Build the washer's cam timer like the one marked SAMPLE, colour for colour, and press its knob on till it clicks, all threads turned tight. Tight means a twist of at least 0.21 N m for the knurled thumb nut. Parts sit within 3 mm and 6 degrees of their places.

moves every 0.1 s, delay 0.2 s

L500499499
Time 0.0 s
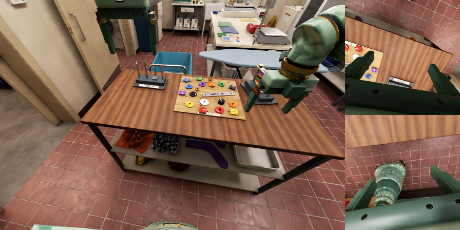C547 R575571329499600500600501495110e623522276 L470533349500600500400500505110e419496302 E503547

hold
R500499499 L500500500500498499500
L499500500501495497500
L498500499502493495500
L498499499502490494500
L498498500502487492500
L497497500502483489500e479508496
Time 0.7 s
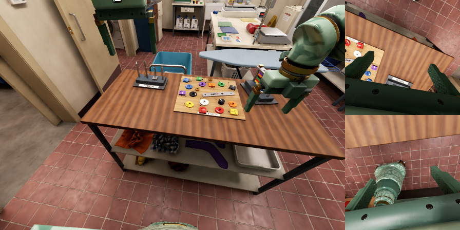C547 R575571329499600500600501495110e623522276 L470533349505600502400505497110e417497301 E503547

L496496500502481487500
L495495501503478485500
L495492501503476482500e469512490
L495488502504474480500e466515487
L494485504504474478500e466515484
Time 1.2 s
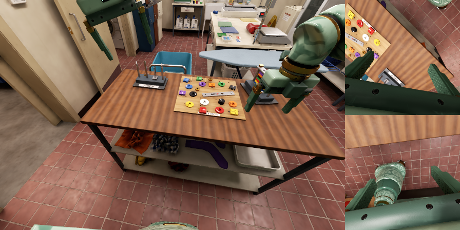C547 R575571329499600499600501495110e623522275 L468531350525596512411528464110e406500298 E503547

L493482506505474476500e467515482
L492478509508475475500
L492473512511478476500
L494468516516482477500
L496464520521487480500e483508485
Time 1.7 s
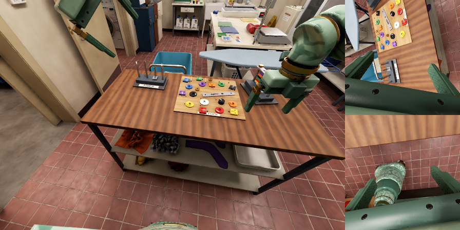C547 R575571329499600499600501495110e623522276 L465522353550577540454563437110e389508290 E503547

R500500500 L499462522526492485500e488506489
L502459520530496490500e492503492
L506458515532500494500e496502496
L510456509534503498500e498499497
L515456501536506501500e499501499
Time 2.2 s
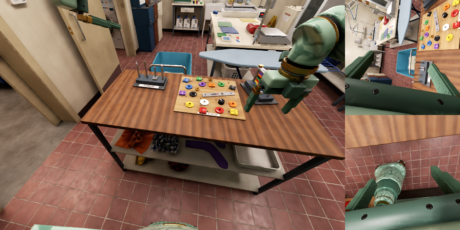C547 R575571329499600499600501495110e623522276 L464502364558535574486593467110e380512283 E503547

L520457491538509503500e499500499
L523462481538512505500e499500499
L527468471538514508500e500498499
L530477462537516510500e500500500
L532487455536519513500e501498500
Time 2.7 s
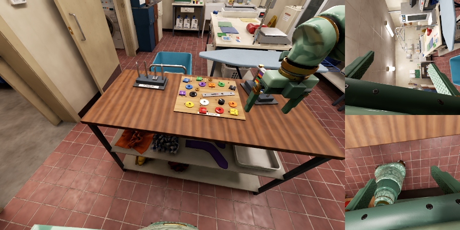C547 R575571329499600500600501495110e623522276 L473481360569488571482593533110e380511282 E503547

L532498449535521515500e500499500
L530511445534521517500
L528526443532522520500
L522536445530523522500e501498500
L516546448527523524500e501499501
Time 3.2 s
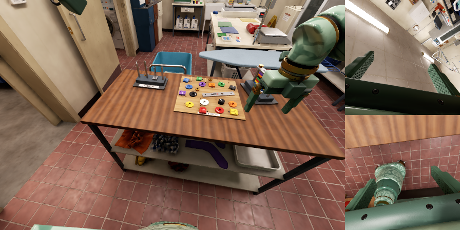C547 R575571329499600500600501495110e623522276 L489479335593478530484549586110e380511281 E503547

L508556454525522526500e501499501
L500561460523521527500e501497500
L492564467521519528500e502497500
L485565474519518529500e501497500
L478563481517516530500e502497501
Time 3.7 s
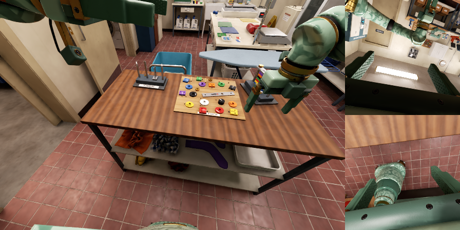C547 R575571329499600499600501495110e623522276 L494507311598518489510504599110e380510281 E503547

L472560488516514530500e502497501
L468555494514512529500e501497500
L465549499513510529500e502497501
L463542503512507528500e502498501
L462536506510506526500e501497500
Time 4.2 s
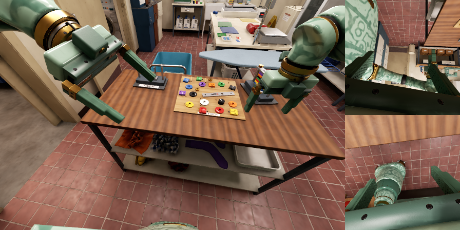C547 R575571329499600499600501495110e623522276 L481538303570568479538489592110e380510281 E503547

L463530507509504524500e502496500
L465524508508503523500e502496501
L467519509508502521500e501498501
L470514509507501518500e502498501
L473511508506500516500e501498500
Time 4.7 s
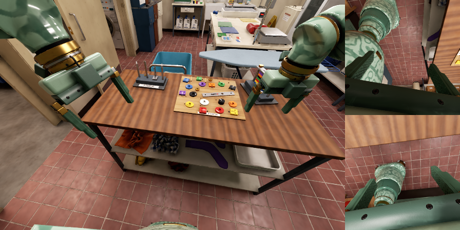C547 R575571329499600500600501495110e623522276 L462555306533594488549494587110e380509280 E503547

L476508507505499514500e501498500
L480505506504499512500e501499501
L483503505504499510500e501499501
L487502504503499508500e501499501
L490502503502499506500
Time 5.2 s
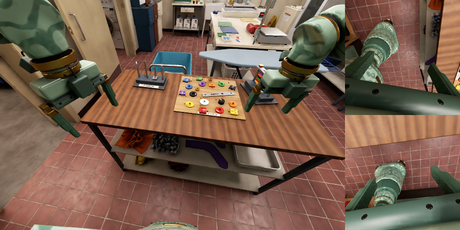C547 R575571329499600500600501495110e623522276 L449559310508600497549499587110e380509280 E503547

L494501502501500504500
L497500501501500502500
hold
hold
hold
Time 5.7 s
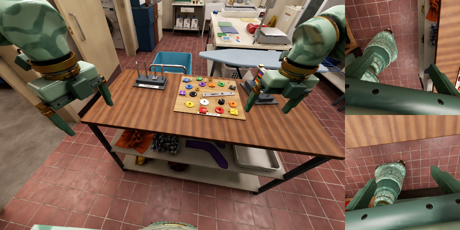C547 R575571329499600499600501495110e623522276 L445560311500600500548500588110e380508280 E503547

hold
B501501497
B502503490
B504505482
B506508474
B507510466
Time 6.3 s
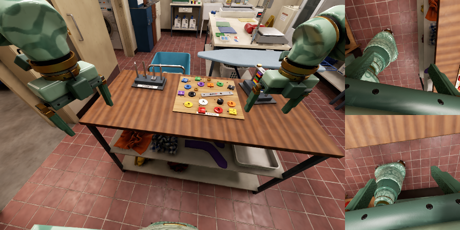C547 R575571329499600500600501495110e623522277 L445560311500600500548500588110e380508279 E503547

B509512459
B511514452
B512516445
B513518439
B515520434
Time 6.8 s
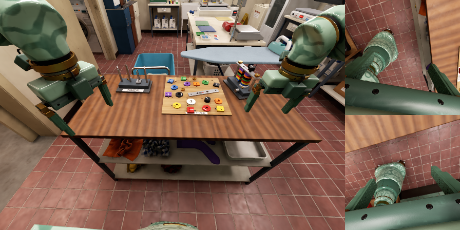C547 R575571329499600500600501495110e623522278 L445560311500600500548500588110e380508277 E503547

B517521429
B518522424
B518522421
B518523418
B519524416
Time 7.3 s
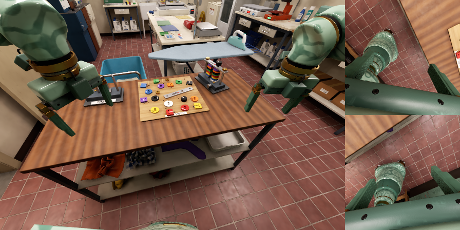C547 R575571329499600500600501495110e623522278 L445560311500600500548500588110e380508276 E503547

B520525415
B520525414
B520525414
B520524415
B520523417
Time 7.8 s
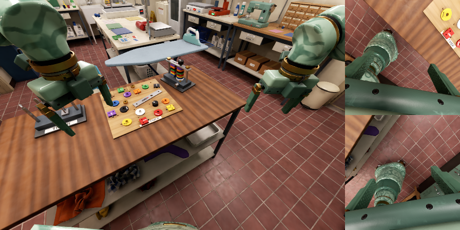C547 R575571329499600500600501495110e623522279 L445560311500600500548500588110e380508275 E503547

B519523419
B518523422
B517522426
B516520430
B514518435
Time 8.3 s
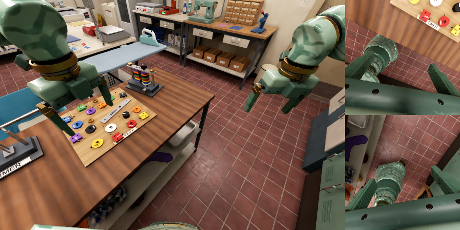C547 R575571329499600500600501495110e623522278 L445560311500600500548500588110e380508276 E503547

B513517441
B512516447
B510514454
B508511461
B507509469
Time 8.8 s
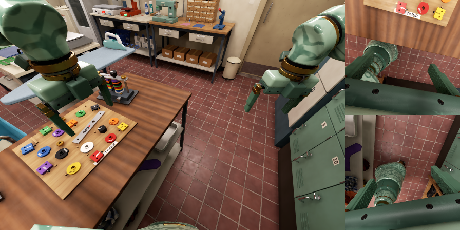C547 R575571329499600500600501495110e623522277 L445560311500600500548500588110e380508278 E503547

B506507477
B504505484
B501502492
hold
hold
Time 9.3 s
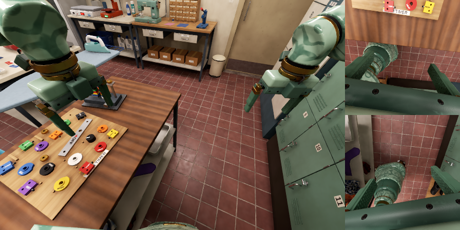C547 R575571329499600499600501495110e623522276 L445560311500600500548500588110e380508280 E503547

hold
hold
hold
hold
hold
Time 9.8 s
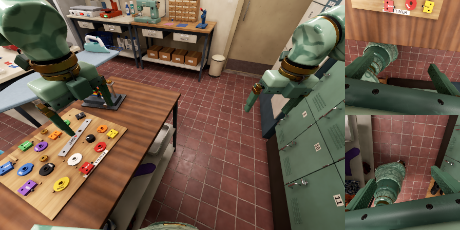C547 R575571329499600499600501495110e623522276 L445560311500600500548500588110e380508280 E503547

R500503500 L500503500e499507502
R500509500e501508501 L500509500e499519506
R500517500e501515502 L500517501e498530508
R500524501e502521503 L500524501e498537509
R500529500499500500500e503526503 L500529500499500500500e498540510
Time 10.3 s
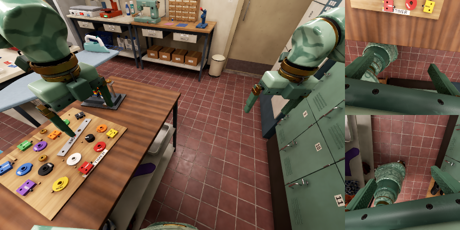C547 R575572328499600500600501495110e623522275 L445561311500600500548500588110e380510281 E503547

R500525500e503524503 L500525500e499535509
R500522500e503522503 L500522499e499531507
R500521499e503523502 L500521499e499530507
R500518499e503521502 L500518499e499526506
R500517499e503519502 L501518499e499526506
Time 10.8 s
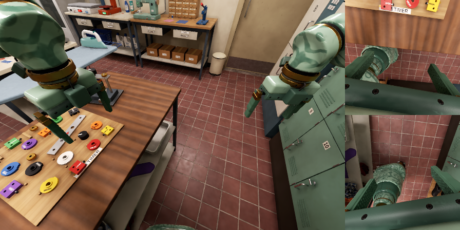C547 R575573324499600499600501495110e624521273 L445562307500600499548501588110e378516281 E503547

R500519499e503521502 L500519499e499529508
R500517499e503521502 L500517499e499529508
R500509499501500500500e503516502 L500509499e500523507
L500502498501500500500e500513504
hold
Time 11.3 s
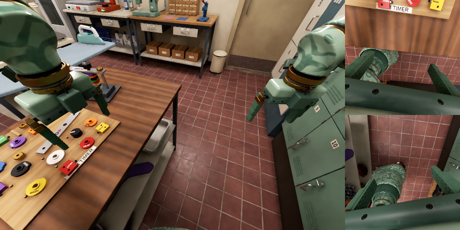C547 R575572320499600499600501495110e626522270 L445562303500600499548501588110e378521281 E503547

R500498499
hold
hold
E505499
E523498
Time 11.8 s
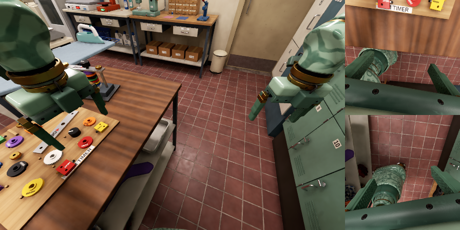C547 R575570319499600500600501495110e626522269 L444560302500600500547500588110e378522281 E503547

E551495
L500500500 E585491
R500500500 E615488
E639485
E654483
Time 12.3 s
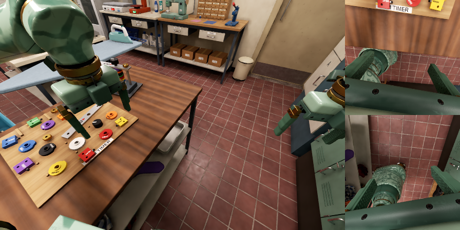C546 R592571300499600500596501472110e631523240 L461560312500600500566500575110e392523307 E516546

E660483
E655483
E639485
E615488
E584491
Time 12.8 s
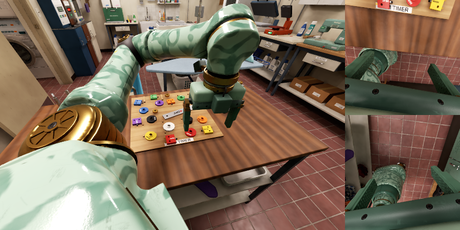C541 R612572212499600500547501412110e596524142 L530562314500600500600500505110e478524361 E562541

E549495
hold
hold
hold
hold
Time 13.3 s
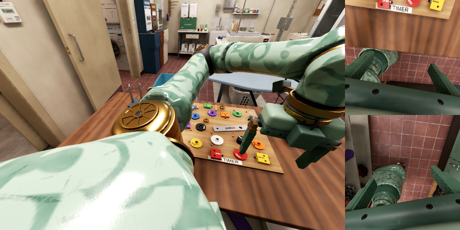C538 R598573173500600501513501401110e558525113 L557562298500600500595500469110e525525360 E583538

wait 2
L499506508500503500460
L498513519500506500460
L496523534500510500460
L495531546500514500489
L493535552500516500500
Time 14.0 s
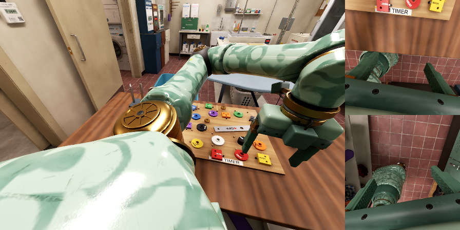C538 R597573172499600501512501401110e557525113 L557565301500600500594500465077e522527362 E583538

L493537554500517500500
L494537554500517500500
L495537554500517500500
L495536553501516499500
L494534550501516499500
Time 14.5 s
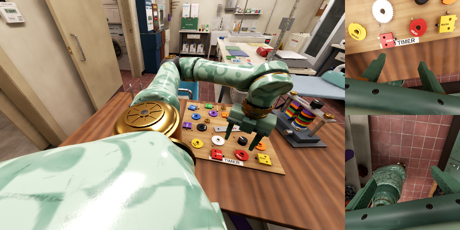C538 R598573172500600501512501401110e557525113 L554583327499600499580500440066e496535369 E583538

L495527540501513499500
L497518527501508500500
L499509514501504500500
hold
hold
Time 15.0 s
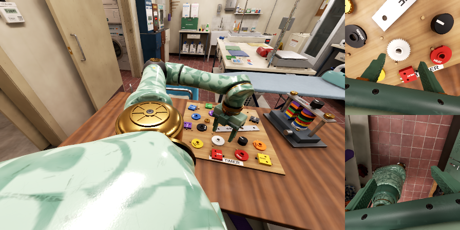C538 R598573172500600501512501401110e557525113 L551599349499600500563500422066e483537369 E583538

hold
hold
L499509501
L498519502
L498524501
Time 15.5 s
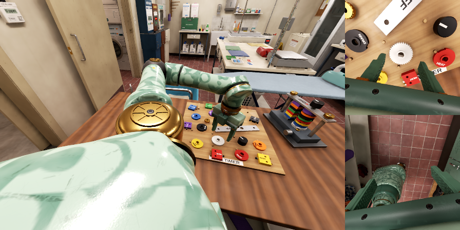C538 R598573172500600501512501401110e557525113 L551600351500600500562500422066e482537369 E583538

L498522500
L499514500
L500506500500500499485
L500501500
hold
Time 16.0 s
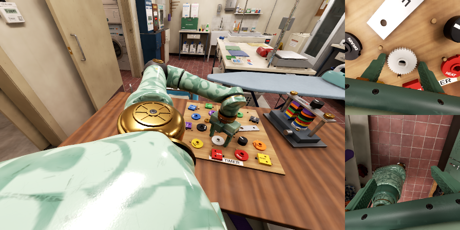C538 R597573172500600501512501401110e557525113 L551610351500600500562500422066e483538369 E583538

hold
L500498500
L499489500
L497478502
L486467510500497500500
L473460518499494501500e465498495
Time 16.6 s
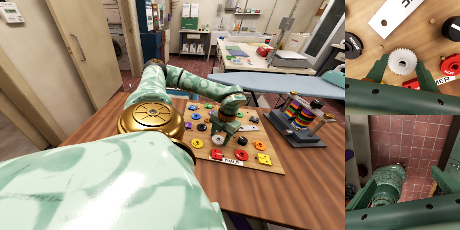C538 R597573172499600501512501401110e557525113 L551607351501600500562500422056e482538369 E583538

L462460526499492501500e455501491
L456465530500491501500
L453468532500490500500
L452468532500490501500
L452467532500490501500
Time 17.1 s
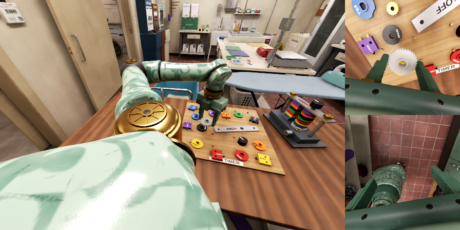C538 R598574172499600501512501401110e558525113 L534588363501600500571499430056e464537365 E583538

L452468532500490501500
L452469533500490501500
L451469534500490501500e474484480
L450473535500490501500e478485481
L449479535500489501500
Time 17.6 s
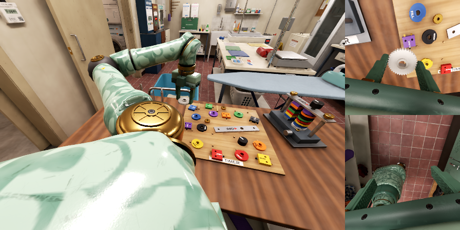C538 R598574172499600501512501401110e558525113 L509572379500600499583499444056e445532354 E583538

L447486537501489501500
L445493538501490500500
L445499538501490500500e492494491
L445502538501490501500e497497496
L445503537501490501500e502496502
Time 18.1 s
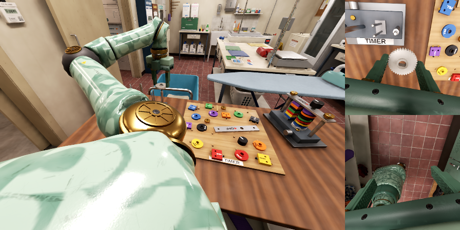C538 R598573172500600501512501401110e557525113 L482563398501600499592499460056e436524345 E583538

L448503535500490501500e506495505
L459502528501492501500e507497506
L472501519501495501500
L486501510
hold
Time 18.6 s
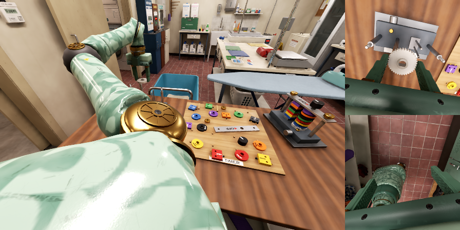C538 R598573172500600501512501401110e558525113 L457565414501600499597499475056e437522346 E583538

hold
hold
Le501494499
Le503483497
Le505475496
